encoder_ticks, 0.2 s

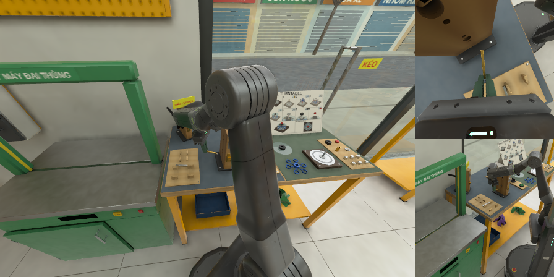R joints -79 36 77 -8 74 -38, 250 475 92, 10 -14 -98, -87 -49 -2, 5. Torso joints 390. Base. Head 47 38. Camera -111 66 589, 54 58 -61, 73 -68 0
1153,2458,2926,1960,2887,1620,5,390,0,0,2048,2584,2477

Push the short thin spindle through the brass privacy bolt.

1153,2435,2957,1943,2861,1462,0,390,0,0,2048,2584,2477
